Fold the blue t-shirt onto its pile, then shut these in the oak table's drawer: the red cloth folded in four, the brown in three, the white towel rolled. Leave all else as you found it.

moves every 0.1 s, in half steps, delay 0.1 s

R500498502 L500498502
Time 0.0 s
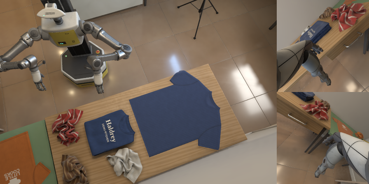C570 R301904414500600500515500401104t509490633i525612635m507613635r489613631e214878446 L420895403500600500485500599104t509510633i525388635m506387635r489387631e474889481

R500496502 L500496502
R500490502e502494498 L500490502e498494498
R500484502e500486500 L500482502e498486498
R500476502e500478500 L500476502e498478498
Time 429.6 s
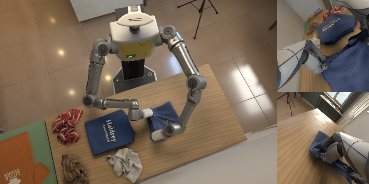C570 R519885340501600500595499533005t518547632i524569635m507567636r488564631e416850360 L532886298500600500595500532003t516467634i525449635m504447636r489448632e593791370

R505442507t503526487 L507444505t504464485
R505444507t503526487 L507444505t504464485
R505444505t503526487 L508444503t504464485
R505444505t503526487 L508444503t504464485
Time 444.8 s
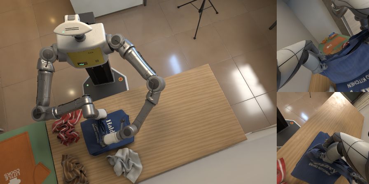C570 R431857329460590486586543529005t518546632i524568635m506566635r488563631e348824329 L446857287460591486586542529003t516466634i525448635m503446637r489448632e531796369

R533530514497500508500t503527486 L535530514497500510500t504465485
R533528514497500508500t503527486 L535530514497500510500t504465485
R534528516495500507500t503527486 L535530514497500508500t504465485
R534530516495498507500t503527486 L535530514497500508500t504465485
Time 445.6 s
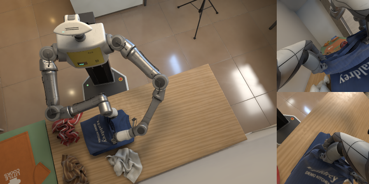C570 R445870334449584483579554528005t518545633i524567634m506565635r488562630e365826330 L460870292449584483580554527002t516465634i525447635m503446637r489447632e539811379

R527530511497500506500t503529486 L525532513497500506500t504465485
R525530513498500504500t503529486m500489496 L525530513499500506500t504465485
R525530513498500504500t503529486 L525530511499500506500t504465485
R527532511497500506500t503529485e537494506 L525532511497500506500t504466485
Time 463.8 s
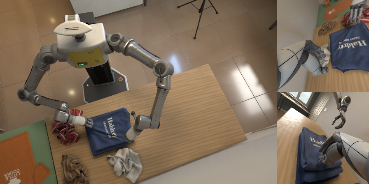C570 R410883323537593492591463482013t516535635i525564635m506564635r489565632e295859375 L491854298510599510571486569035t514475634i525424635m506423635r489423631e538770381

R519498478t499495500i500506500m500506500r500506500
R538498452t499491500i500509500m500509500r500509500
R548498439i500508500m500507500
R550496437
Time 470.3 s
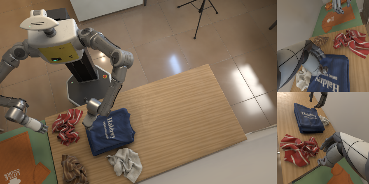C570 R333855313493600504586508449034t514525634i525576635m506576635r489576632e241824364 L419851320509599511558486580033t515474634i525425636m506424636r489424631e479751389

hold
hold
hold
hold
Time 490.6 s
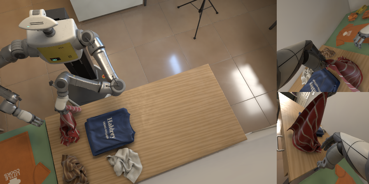C570 R316873326524596486585472455050t513518634i524584636m506584636r489584631e219835403 L378824333498599488521512597000t517460635i523446635m506452633r489449631e466816370

R492492501495508493500 L491442487494504503500t502478491
R492492501495508493500 L492440485492502503500t502478491
R492492501495506491500 L492440485492502501500t502478492
R490492503497506492500 L491442487492504501500t502478492
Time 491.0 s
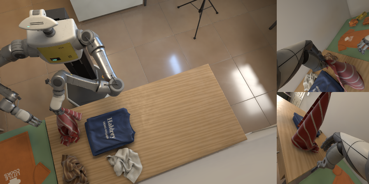C570 R314872326528594481580466451050t513518634i524584636m506584636r489584631e218836408 L376811329496598483523518596000t517460634i523446635m506452633r489449631e464808368

R490490503497508494500 L491442487492504503500t502478492
R492492501495508493500 L491440487492504503500t502478492
R492492501495508493500 L492440485492504503500t502478492
R492492501497506494500 L493452489t502478492
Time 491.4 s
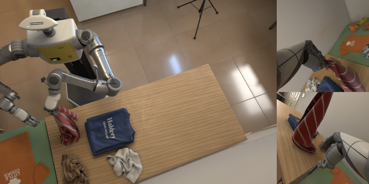C570 R312870325533592477575460448050t513518634i524584636m506584636r489584631e217838413 L374798325494597477526523594000t517460635i523446635m506452633r489449631e462800366

L498476496496500502500t502478491
Lt502478491
Lt502478491
L503498504500500500500t502478492
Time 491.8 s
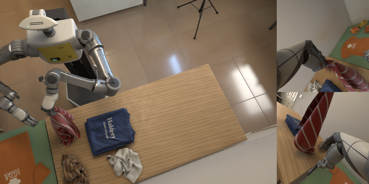C570 R311869325534591475573458447050t513518634i524584636m506584636r489584631e217839416 L373794323493597475526526593000t517460634i523446635m506452633r489449631e460797365

R502498504 Lt502478492
L502498504t502478492
Lt502478492
Lt502478492
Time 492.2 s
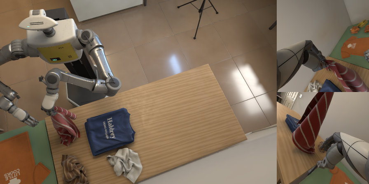C570 R311869325534591475573458447050t513518634i524584636m506584636r489584631e217839416 L373794323493597475526526593000t517460635i523446635m506452633r489449631e460797365

R504498502 Lt502478492
Lt502478491
R504498502 Lt502478491
Lt502478491
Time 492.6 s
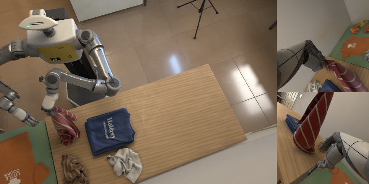C570 R311869325534591475573458447050t513518634i524584636m506584636r489584631e217839416 L373794323493597475526526593000t517460634i523446635m506452633r489449631e460797365

Lt502478492
Lt502478492
Lt502478492
Lt502478492
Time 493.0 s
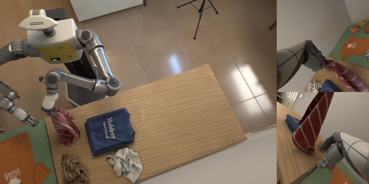C570 R311869325534591475573458447050t513518634i524584636m506584636r489584631e217839416 L373794323493597475526526593000t517460635i523446635m506452633r489449631e460797365

Lt502478492
Lt502478492
Lt502478491
Lt502478491
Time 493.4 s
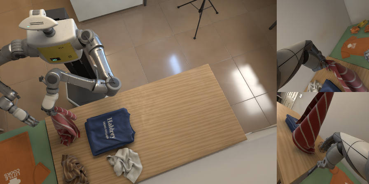C570 R311869325534591475573458447050t513518634i524584636m506584636r489584631e217839416 L373794323493597475526526593000t517460635i523446635m506452633r489449631e460797365

Lt502478491
Lt502478492
Lt502478492
Lt502478492
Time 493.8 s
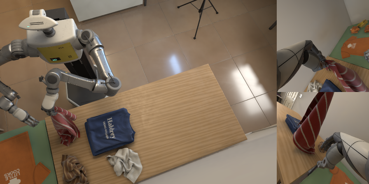C570 R311869325534591475573458447050t513518634i524584636m506584636r489584631e217839416 L373794323493597475526526593000t517460634i523446635m506452633r489449631e460797365

Lt502478492
Lt502478492
Lt502478492
Lt502478491
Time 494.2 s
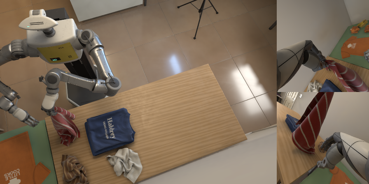C570 R311869325534591475573458447050t513518634i524584636m506584636r489584631e217839416 L373794323493597475526526593000t517460635i523446635m506452633r489449631e460797365

Lt502478491
Lt502478491
Lt502478492
Lt502478492
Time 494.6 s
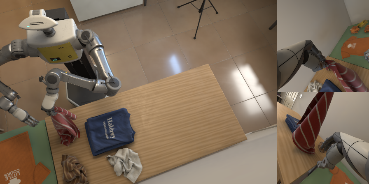C570 R311869325534591475573458447050t513518634i524584636m506584636r489584631e217839416 L373794323493597475526526593000t517460634i523446635m506452633r489449631e460797365

Lt502478492
Lt502478492
Lt502478492
Lt502478492
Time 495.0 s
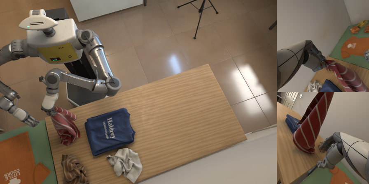C570 R311869325534591475573458447050t513518634i524584636m506584636r489584631e217839416 L373794323493597475526526593000t517460635i523446635m506452633r489449631e460797365

Lt502478491
Lt502478491
Lt502478491
Lt502478492
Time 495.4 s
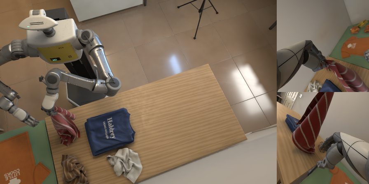C570 R311869325534591475573458447050t513518634i524584636m506584636r489584631e217839416 L373794323493597475526526593000t517460634i523446635m506452633r489449631e460797365

Lt502478492
Lt502478492
Lt502478492
Lt502478492
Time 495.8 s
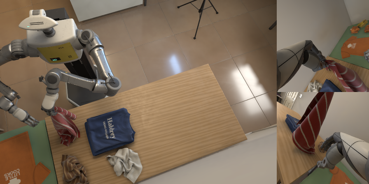C570 R311869325534591475573458447050t513518634i524584636m506584636r489584631e217839416 L373794323493597475526526593000t517460635i523446635m506452633r489449631e460797365

Lt502478492
Lt502478491
Lt502478491
Lt502478491
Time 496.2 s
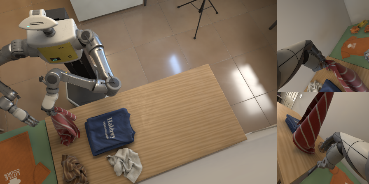C570 R311869325534591475573458447050t513518634i524584636m506584636r489584631e217839416 L373794323493597475526526593000t517460635i523446635m506452633r489449631e460797365

Lt502478492
Lt502478492
Lt502478492
Lt502478492
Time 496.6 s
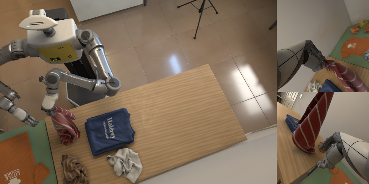C570 R311869325534591475573458447050t513518634i524584636m506584636r489584631e217839416 L373794323493597475526526593000t517460635i523446635m506452633r489449631e460797365

Lt502478492
Lt502478492
Lt502478491
Lt502478491
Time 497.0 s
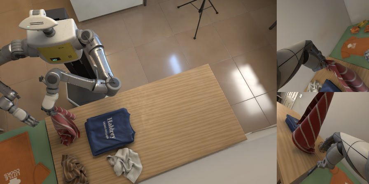C570 R311869325534591475573458447050t513518634i524584636m506584636r489584631e217839416 L373794323493597475526526593000t517460635i523446635m506452633r489449631e460797365

Lt502478491
Lt502478492
Lt502478492
Lt502478492
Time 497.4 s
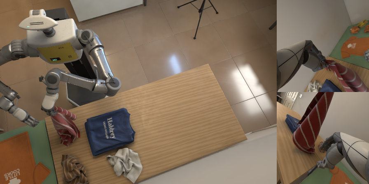C570 R311869325534591475573458447050t513518634i524584636m506584636r489584631e217839416 L373794323493597475526526593000t517460634i523446635m506452633r489449631e460797365

Lt502478492
Lt502478492
Lt502478492
Lt502478491
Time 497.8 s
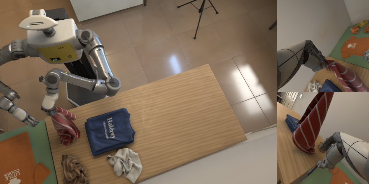C570 R311869325534591475573458447050t513518634i524584636m506584636r489584631e217839416 L373794323493597475526526593000t517460635i523446635m506452633r489449631e460797365

Lt502478491
Lt502478491
Lt502478492
Lt502478492
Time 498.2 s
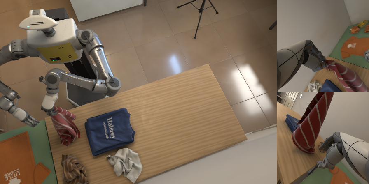C570 R311869325534591475573458447050t513518634i524584636m506584636r489584631e217839416 L373794323493597475526526593000t517460634i523446635m506452633r489449631e460797365

Lt502478492
Lt502478492
Lt502478492
Lt502478492
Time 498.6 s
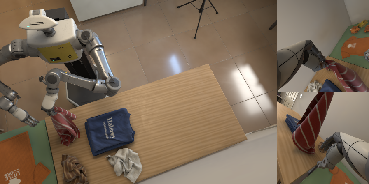C570 R311869325534591475573458447050t513518634i524584636m506584636r489584631e217839416 L373794323493597475526526593000t517460635i523446635m506452633r489449631e460797365

Lt502478491
Lt502478491
Lt502478491
Re488464486 Lt502478492
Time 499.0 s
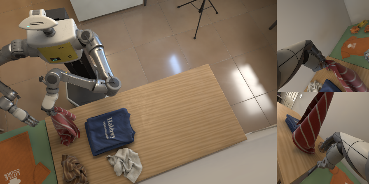C570 R311869325534591475573458447050t513518634i524584636m506584636r489584631e217839416 L373794323493597475526526593000t517460634i523446635m506452633r489449631e460797365

Re475422475 Lt502478492
Re477412469 Lt502478492
Re485424470 Lt502478492
Re489434475 Lt502478492
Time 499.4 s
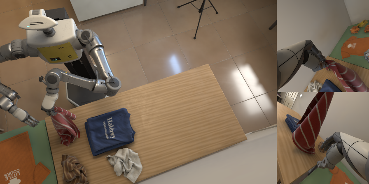C570 R311869325534591475573458447050t513518634i524583636m506584636r489584631e213827412 L373794323493597475526526593000t517460635i523446635m506452633r489449631e460797365

Re495446475 Lt502478492
Re496456479 Lt502478491
Re501462478 Lt502478491
Re500468482 Lt502478491
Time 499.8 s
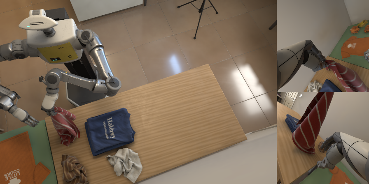C570 R311869325534591475573458447050t513518634i524583636m506584636r489584631e212813406 L373794323493597475526526593000t517460634i523446635m506452633r489449631e460797365

Re502480486 Lt502478492
Re501484488 Lt502478492
Re502482486 Lt502478492
R502498504 Lt502478492
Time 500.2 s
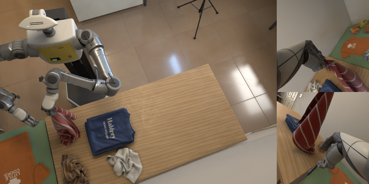C570 R311869325534591475573458447050t513518634i524583636m506584636r489584631e212809405 L373794323493597475526526593000t517460635i523446635m506452633r489449631e460797365

Lt502478492
R505496507498496502500t500503500i500496500m500497500r500497500e503494490 Lt502478492
R514494514491486505500t501505500i500494500m500494500r500495500e504488482 Lt502478491
R522492519487478509500i500494500 Lt502478491
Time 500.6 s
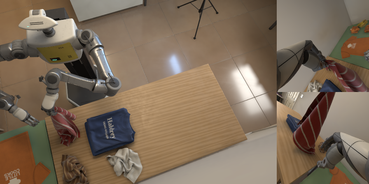C570 R312869326534591474575458449047t513519634i524582636m506582636r489583631e212807403 L373794323493597475526526593000t517460635i523446635m506452633r489449631e460797365

R526492521485476510500t501504500i500495500m500495500r500495500 Lt502478491
R526490521485476510500t501504500r500496500 Lt502478492
R525490523487476510500i500497499m500498499 Lt502478492
R525490523487476510500t500499500i501500500m500499500r500499500 Lt502478492
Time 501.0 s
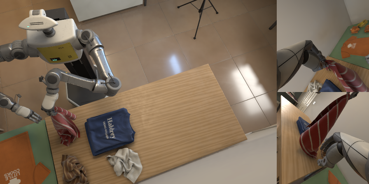C570 R317868330532590470586459468035t514524634i524576636m506576636r489577631e213804400 L373794323493597475526526593000t517460634i523446635m506452633r489449631e460797365

R524492521485476508500t500499500 Lt502478492
R524492521485476508500t500501500i500501500 Lt502478492
R526492521485476510500 Lt502478492
R526490521487474510500 Lt502478491
